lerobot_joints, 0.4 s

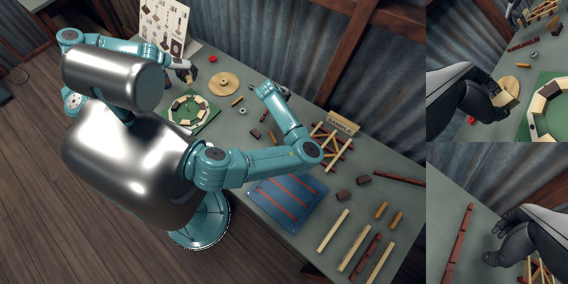R joints 61 48 -67 103 32 -82 76, 543 -273 91, 0 0 -100, 92 -39 0, 41, tips 16 19 125, 22 74 125, 4 75 126. L joints 107 54 -118 119 65 -28 31, 466 143 158, 9 -11 -99, -66 74 -14, 23, tips 15 -26 124, 20 -63 126, 4 -64 125. Torso joints 362. Base. Camera -102 -403 967, 35 31 -88, 48 -87 -12
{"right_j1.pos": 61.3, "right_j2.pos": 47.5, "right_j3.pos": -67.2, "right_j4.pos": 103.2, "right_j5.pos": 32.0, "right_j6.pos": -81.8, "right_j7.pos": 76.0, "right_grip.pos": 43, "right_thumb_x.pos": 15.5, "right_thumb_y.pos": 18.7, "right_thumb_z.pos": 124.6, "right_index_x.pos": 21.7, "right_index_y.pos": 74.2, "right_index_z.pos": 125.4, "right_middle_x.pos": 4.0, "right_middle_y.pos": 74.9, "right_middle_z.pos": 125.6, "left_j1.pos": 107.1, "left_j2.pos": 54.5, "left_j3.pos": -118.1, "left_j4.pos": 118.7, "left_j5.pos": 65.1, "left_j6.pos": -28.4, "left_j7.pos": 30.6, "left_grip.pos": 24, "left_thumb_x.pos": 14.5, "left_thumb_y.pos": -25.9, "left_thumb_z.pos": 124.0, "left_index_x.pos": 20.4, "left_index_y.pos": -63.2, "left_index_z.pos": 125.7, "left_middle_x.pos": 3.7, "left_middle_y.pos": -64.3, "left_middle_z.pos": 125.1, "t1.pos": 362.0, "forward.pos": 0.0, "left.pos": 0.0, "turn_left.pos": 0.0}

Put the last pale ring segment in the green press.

{"right_j1.pos": 61.2, "right_j2.pos": 47.5, "right_j3.pos": -67.3, "right_j4.pos": 103.3, "right_j5.pos": 32.0, "right_j6.pos": -81.8, "right_j7.pos": 76.1, "right_grip.pos": 43, "right_thumb_x.pos": 15.6, "right_thumb_y.pos": 18.3, "right_thumb_z.pos": 124.6, "right_index_x.pos": 21.6, "right_index_y.pos": 73.5, "right_index_z.pos": 125.4, "right_middle_x.pos": 4.0, "right_middle_y.pos": 74.7, "right_middle_z.pos": 125.5, "left_j1.pos": 106.6, "left_j2.pos": 54.4, "left_j3.pos": -119.2, "left_j4.pos": 118.7, "left_j5.pos": 66.5, "left_j6.pos": -26.4, "left_j7.pos": 26.6, "left_grip.pos": 9, "left_thumb_x.pos": 16.1, "left_thumb_y.pos": -43.9, "left_thumb_z.pos": 119.1, "left_index_x.pos": 20.0, "left_index_y.pos": -50.2, "left_index_z.pos": 121.6, "left_middle_x.pos": 3.9, "left_middle_y.pos": -59.3, "left_middle_z.pos": 123.4, "t1.pos": 361.9, "forward.pos": -0.2, "left.pos": 0.0, "turn_left.pos": 0.0}
